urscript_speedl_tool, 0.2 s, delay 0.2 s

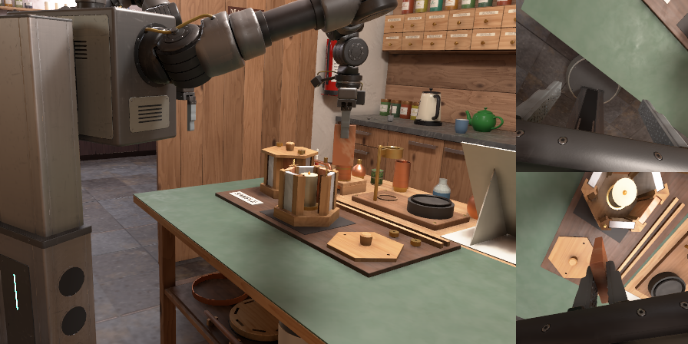R 236 171 1210, 1 100 1, 19 -1 98, 14. L -232 176 1302, 0 100 0, 85 0 -52, 110. Base. Camera 1252, 1 23 97, 100 -3 0

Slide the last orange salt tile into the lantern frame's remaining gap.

speedl(in_tool([0.080, 0.024, 0.070, -0.01, 0.00, -0.27]), a=5) # right
rq_move(255) # right
speedl(in_tool([0.000, 0.000, 0.000, 0.00, 0.00, 0.00]), a=5) # left
rq_move(0) # left
set_base([0.000, 0.000, 0.00])
